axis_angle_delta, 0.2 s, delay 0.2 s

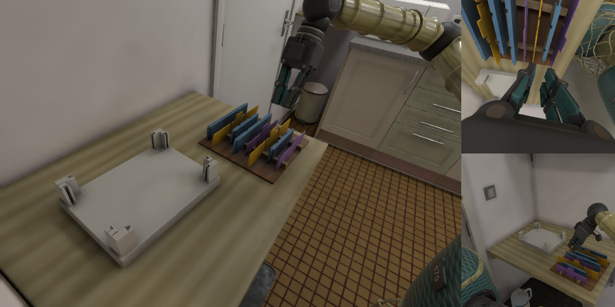R 600 -215 184, 0 43 -90, -98 16 7, 20. Camera 427 373 471, 36 -69 -63, -84 -53 10

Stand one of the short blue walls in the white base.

position: -1.4 -0.8 -4.7; rotation: -0.97 -0.02 0.25 16.9
